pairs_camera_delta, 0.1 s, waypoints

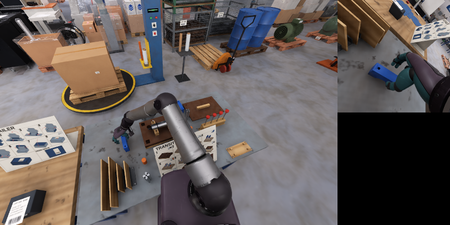R -344 206 877, 0 63 78, -90 33 -27, 54, tips 15 12 124, 24 80 125, 6 80 125, -10 40 66, -21 38 59. Base. Camera 1700, 0 -63 -77

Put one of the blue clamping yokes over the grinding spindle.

position x=+1 y=+16 z=+24 rotation rx=-0.2 ry=+0.1 rz=+0.3 grip=-13 thumb thumb_x=+0 thumb_y=+6 thumb_z=+0 index index_x=+0 index_y=-6 index_z=+0 middle middle_x=+0 middle_y=-8 middle_z=+0 ring ring_x=+0 ring_y=+1 ring_z=-1 little little_x=+0 little_y=+0 little_z=+0 | base forward=+0 left=+0 turn_left=+0.0
